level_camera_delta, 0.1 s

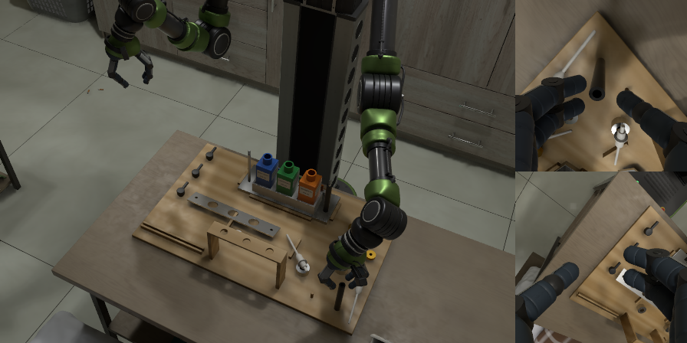R -329 975 1256, 13 99 4, 94 -14 31, 40, tips 0 -29 145, 12 28 147, -12 28 146. L 214 1159 723, 3 100 1, -97 3 -25, 27, tips 0 23 145, 12 -21 147, -12 -22 146. Base. Camera 1298, 1 73 68, 100 -1 0

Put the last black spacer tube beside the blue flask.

R500500500500500500499t500501500i500500500m500499500 L500519502500500500500t500500500i500500500m500500500 B500500500
